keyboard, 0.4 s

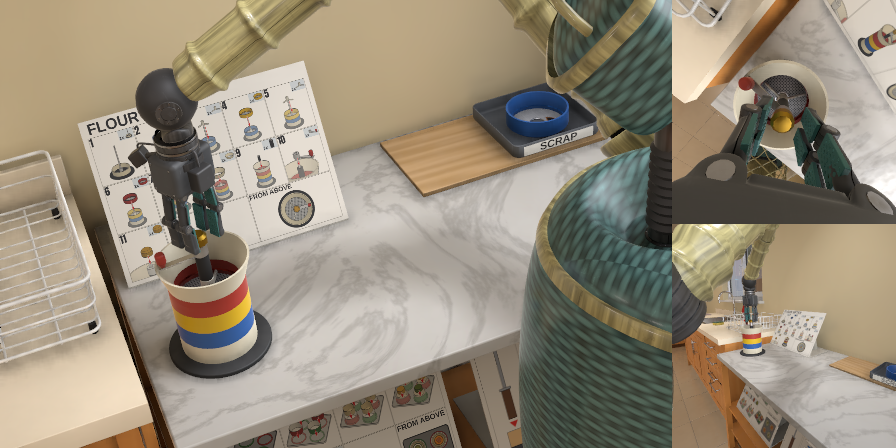R -320 978 1374, 0 100 1, 63 -1 78, 40. Camera 1208, -6 58 81, 99 11 0

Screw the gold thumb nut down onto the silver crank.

> s1 q45
